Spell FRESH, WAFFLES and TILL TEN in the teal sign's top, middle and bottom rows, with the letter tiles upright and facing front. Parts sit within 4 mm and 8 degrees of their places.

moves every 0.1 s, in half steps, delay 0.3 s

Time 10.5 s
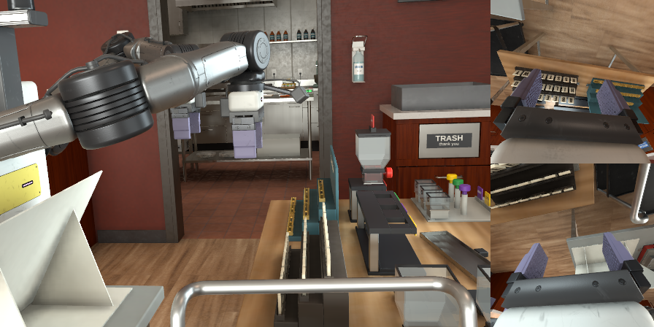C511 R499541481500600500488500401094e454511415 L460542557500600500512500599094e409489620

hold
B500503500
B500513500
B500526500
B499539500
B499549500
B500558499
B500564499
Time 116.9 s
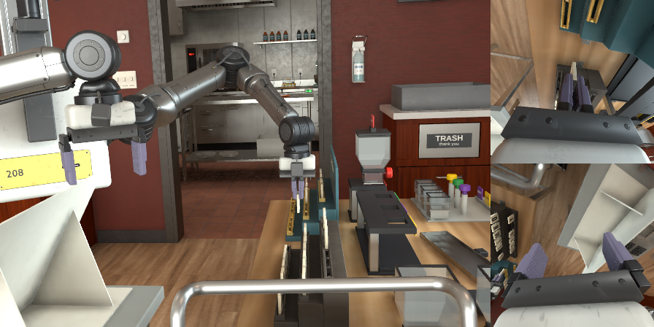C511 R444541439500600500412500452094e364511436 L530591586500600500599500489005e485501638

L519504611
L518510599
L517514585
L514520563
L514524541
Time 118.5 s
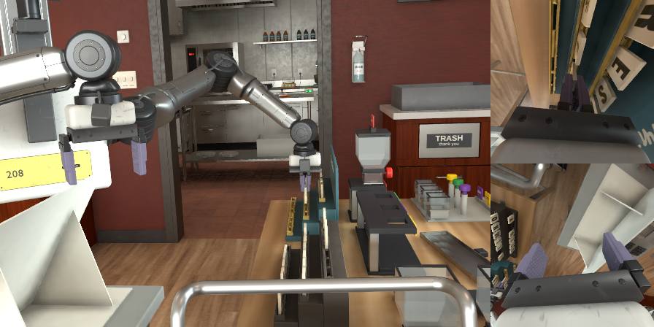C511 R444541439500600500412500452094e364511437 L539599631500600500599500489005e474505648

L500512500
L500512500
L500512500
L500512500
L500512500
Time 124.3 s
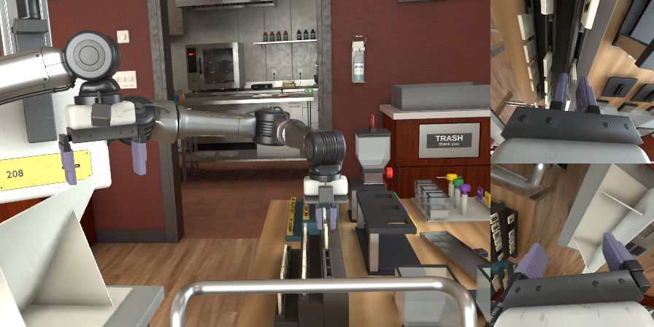C511 R444541439500600500412500452094e364511437 L540594525500600500599500489018e513545602

hold
L500498500
L500488500
L498476500
L496462502
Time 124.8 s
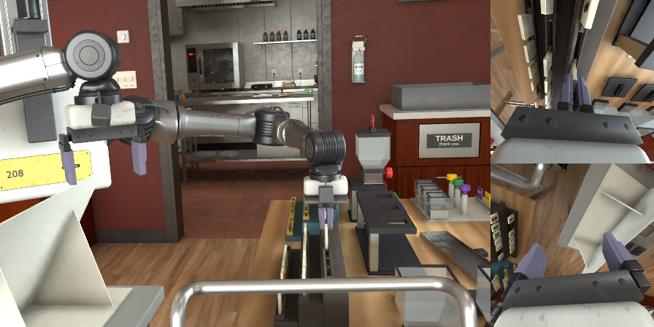C511 R444541439500600500412500452094e364511437 L540594525500600500599500489005e513545602

L490456505
L481460519
L474472536
L476490565
L484506591
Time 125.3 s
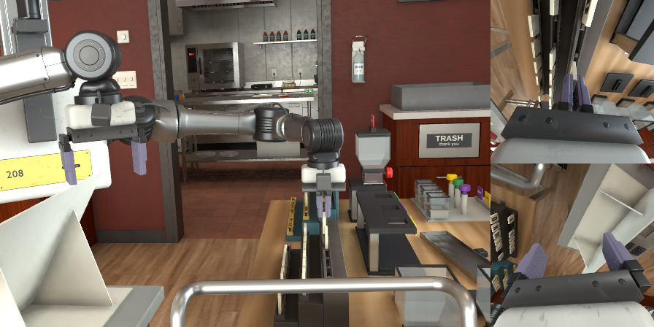C511 R444541439500600500412500452094e364511437 L538585526500600500599500489005e512541604

L495512610e455402581
L501512616e450408571
L503512618
L503514618
L505512619
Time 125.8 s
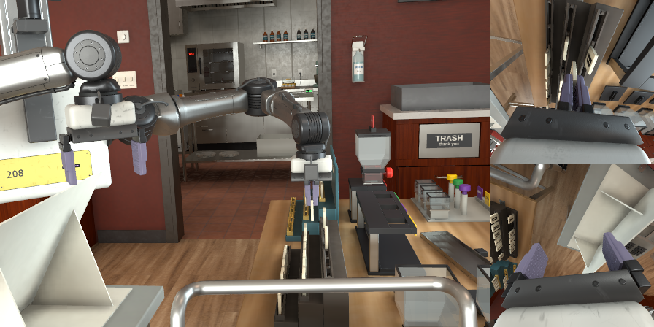C511 R444541439500600500412500452094e364511437 L534585546500600500599500489005e506524619

L505512617
L503512616
L503514618
L503512618
L505514619
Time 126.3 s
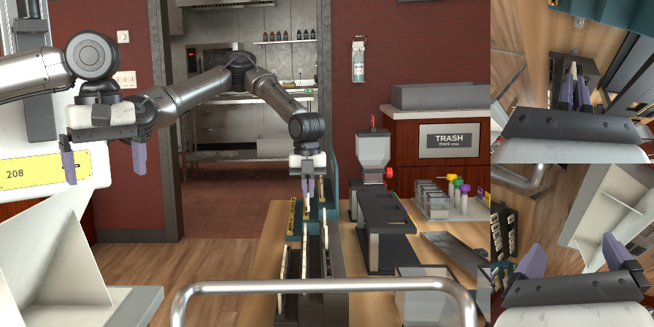C511 R444541439500600500412500452094e364511437 L535588577500600500599500489005e492505633

L503518614
L503524608
L507528589
L508528567
L508522535
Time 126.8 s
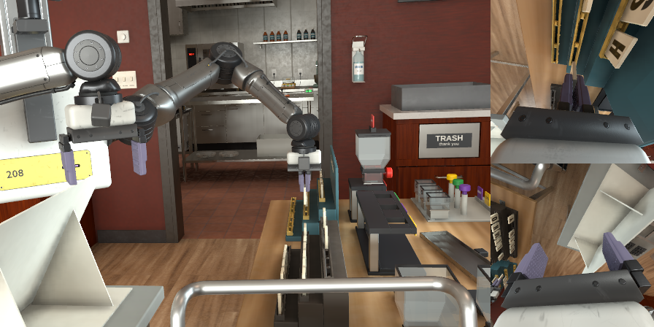C511 R444541439500600500412500452094e364511437 L536593610500600499599500489005e478499642

L505514512
L504508502
L502506502
hold
hold
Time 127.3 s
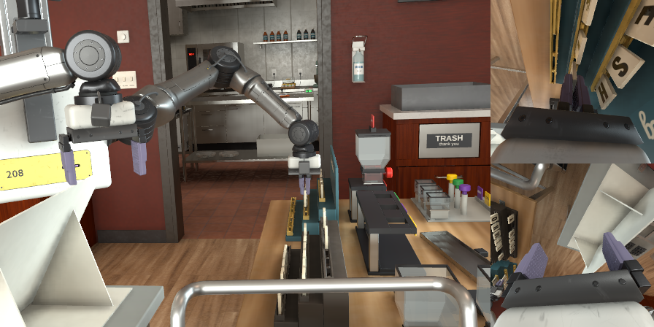C511 R444541439500600500412500452094e364511437 L537598619500600500599500489005e478502644

hold
L502502498
L502506498
L502508498
L500510498
L500512500
L500512500
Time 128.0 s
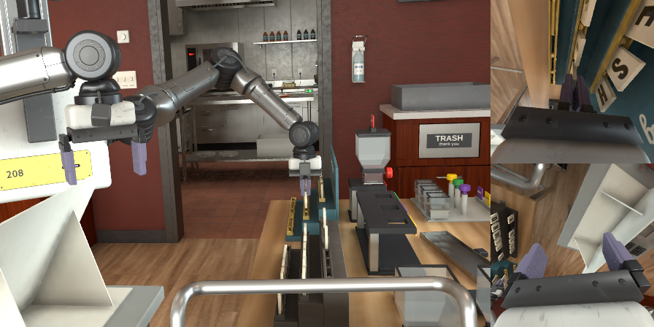C511 R444541439500600500412500452094e364511437 L538599619500600500599500489005e479503644

L500512500
L500512500
L500510500
L500506500
hold
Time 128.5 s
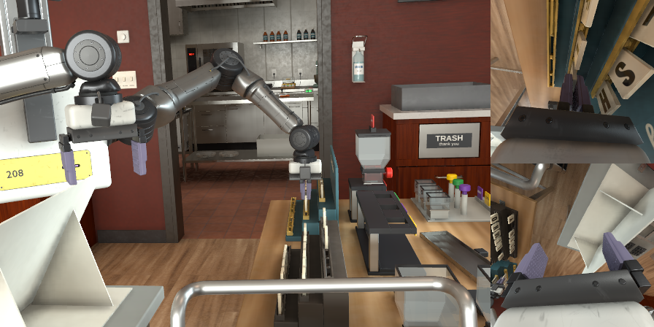C511 R444541439500600500412500452094e364511437 L538602619500600500599500489005e480504643

hold
L500500500500500500513
hold
hold
hold
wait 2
